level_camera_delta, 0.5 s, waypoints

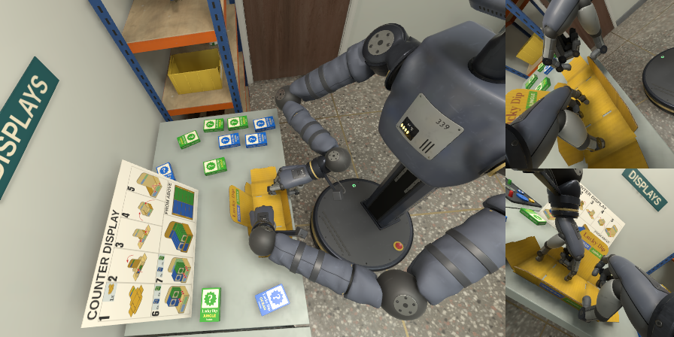R 13 755 323, -38 92 -7, -92 -38 -11, 27, tips 16 18 106, 16 76 107, 6 44 74, -10 40 66, -22 39 60. L -33 812 235, 0 100 -4, 7 -4 -100, 52, tips 15 -1 125, 15 -93 125, 6 -43 75, -10 -40 66, -21 -39 59. Base. Camera 829, -9 87 49, 99 11 0

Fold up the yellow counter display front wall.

R443495583488508465501t500499500i500500500m500500500r500500500l500500500 L501505500498500499501t500500500i501500500m500500500r500500500l500500500 B500500500
